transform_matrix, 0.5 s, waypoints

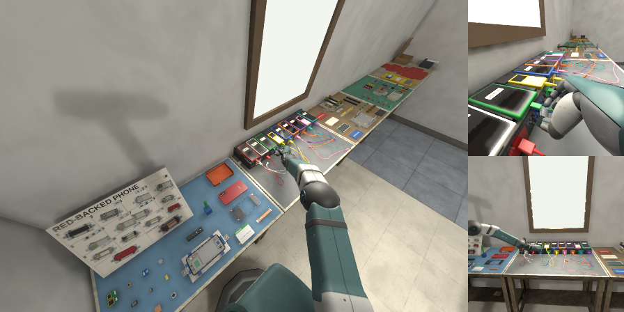R 628 599 59, 0 71 -71, 100 2 2, 0, tips 18 37 107, 19 57 108, 6 44 74. Base. Head 52 50. Camera -13 234 825, 40 51 -77, 79 -62 0
matrix: -0.026 1.000 -0.005 0.628 0.708 0.022 0.706 0.599 0.706 0.015 -0.708 0.059; gripper: 0.000; thumb: 0.018 0.037 0.107; index: 0.019 0.057 0.108; middle: 0.006 0.044 0.074
base: 0.000 0.000 0.000
head: 0.908 0.873

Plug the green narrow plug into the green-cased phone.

matrix: -0.027 1.000 -0.006 0.628 0.708 0.023 0.706 0.599 0.706 0.015 -0.708 0.059; gripper: 0.014; thumb: 0.017 0.027 0.107; index: 0.018 0.066 0.108
